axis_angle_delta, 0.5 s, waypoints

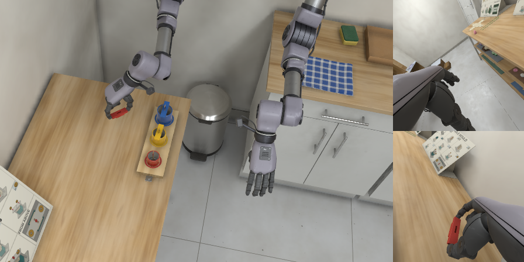R 359 -435 112, -1 -1 -100, 49 -87 0, 38, tips 14 11 124, 24 82 126, 5 45 63, -12 43 56, -28 40 51. L 621 29 202, 0 0 -100, -100 0 0, 96, tips 15 12 123, 26 -105 124, 5 -106 125, -16 -106 122, -40 -102 103. Base. Camera 1366 -219 1452, -58 4 -81, -6 99 10

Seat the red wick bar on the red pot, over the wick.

right position: 9.1 9.1 -0.2; rotation: 0.02 0.00 1.00 34.0; gripper: 2.2; thumb: 0.1 1.2 -0.1; index: -0.1 -1.1 -0.1; middle: 0.0 0.0 0.0; ring: 0.0 0.0 0.0; little: 0.0 0.0 0.0
left position: 0.0 0.0 0.0
base: 0.0 0.0 0.0
